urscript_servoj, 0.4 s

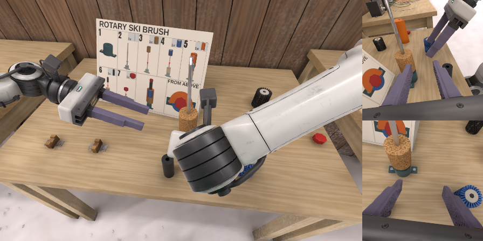R joints 106 9 -108 127 -117 90 -51, 402 -29 105, 60 -8 -80, -13 -99 0, 86. L joints 69 68 -81 100 -30 58 94, 436 142 158, -1 -93 -37, -100 1 0, 45. Torso joints 260. Camera 148 8 487, 66 7 -75, 11 -99 0
servoj([1.8445, 0.1550, -1.8927, 2.2209, -2.0457, 1.5724, -0.8935]) # right
rq_move(84) # right
servoj([1.2121, 1.1917, -1.4067, 1.7497, -0.5240, 1.0065, 1.6451]) # left
rq_move(166) # left
set_torso([0.260])

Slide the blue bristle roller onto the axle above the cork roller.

servoj([1.8655, 0.1830, -1.8868, 2.2185, -1.8075, 1.7163, -0.5384]) # right
servoj([1.2106, 1.1926, -1.4069, 1.7502, -0.5236, 1.0058, 1.6432]) # left
